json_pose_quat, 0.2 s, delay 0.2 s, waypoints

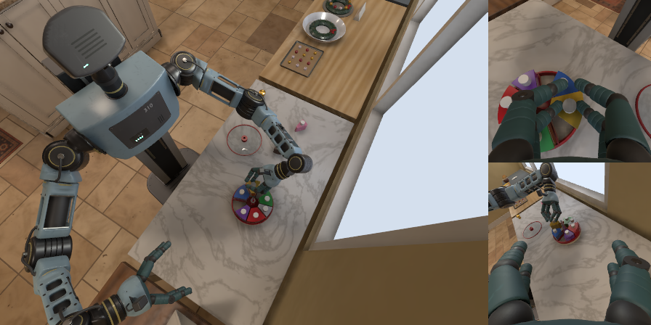R 535 -241 298, 16 84 -53, 89 -35 -30, 112, tips 19 -66 131, 19 66 131, -19 66 131, -19 -66 131. L 506 123 121, -47 -55 -69, -77 64 1, 8, tips 19 14 130, 19 -10 129, -19 -17 131, -19 17 131. Base. Camera 647 -96 946, -25 30 -92, 75 66 1
{"right": {"position": [0.535, -0.241, 0.298], "rotation": [0.373, -0.761, -0.428, -0.312], "gripper": 0.112, "thumb": [0.019, -0.066, 0.131], "index": [0.019, 0.066, 0.131], "middle": [-0.019, 0.066, 0.131], "ring": [-0.019, -0.066, 0.131]}, "left": {"position": [0.506, 0.123, 0.121], "rotation": [0.358, 0.395, -0.831, 0.163], "gripper": 0.008, "thumb": [0.019, 0.014, 0.130], "index": [0.019, -0.010, 0.129], "middle": [-0.019, -0.017, 0.131], "ring": [-0.019, 0.017, 0.131]}, "base": [0.000, 0.000, 0.000]}

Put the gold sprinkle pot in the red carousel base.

{"right": {"position": [0.535, -0.240, 0.298], "rotation": [0.373, -0.761, -0.428, -0.313]}, "left": {"position": [0.506, 0.123, 0.095], "rotation": [0.356, 0.401, -0.827, 0.170], "gripper": 0.000, "thumb": [0.019, 0.007, 0.127], "index": [0.019, -0.001, 0.125], "middle": [-0.019, -0.001, 0.125], "ring": [-0.019, 0.001, 0.125]}}
